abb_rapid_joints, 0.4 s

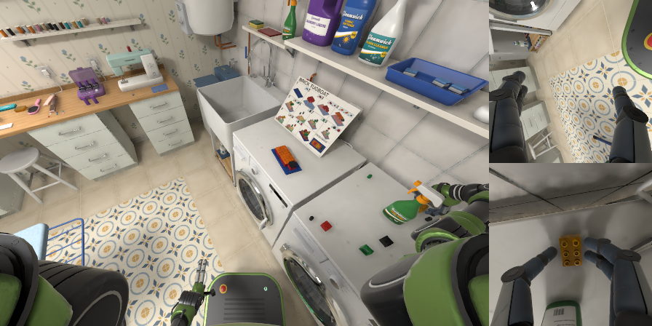R joints 65 52 38 40 -87 84, 435 -809 875, 5 -10 -99, -89 -46 0, 40, tips 0 -29 146, 12 28 147, -12 28 147. L joints -7 -34 73 -1 -33 8, 202 219 512, 72 0 -69, -69 0 -72, 126, tips 0 75 145, 12 -74 147, -12 -74 147. Torso joints 595. Base. Head 0 52. Camera 107 -2 1595, 62 0 -78, 0 -100 0
T_ROB_R: MoveAbsJ [64.9,51.9,38.2,40.2,-86.9,84.0], vmax, fine, tool0;
T_ROB_R: g_MoveTo 40.1;
T_ROB_R: Set_thumb [0.0,-29.1,145.5];
T_ROB_R: Set_index [11.5,28.0,146.5];
T_ROB_R: Set_middle [-11.5,28.3,146.8];
T_ROB_L: MoveAbsJ [-6.9,-34.0,73.4,-1.5,-33.5,8.1], vmax, fine, tool0;
T_ROB_L: g_MoveTo 126.1;
T_ROB_L: Set_thumb [0.0,75.1,145.5];
T_ROB_L: Set_index [11.5,-74.1,146.5];
T_ROB_L: Set_middle [-11.5,-74.1,146.5];
Set_torso [595.5];
Set_base [0.0,0.0,0.0];
Set_head [0.1,51.5];

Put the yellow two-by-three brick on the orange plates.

T_ROB_R: g_MoveTo 12.5;
T_ROB_R: Set_thumb [0.0,-10.7,140.6];
T_ROB_R: Set_index [11.5,13.2,143.6];
T_ROB_R: Set_middle [-11.5,12.5,143.8];
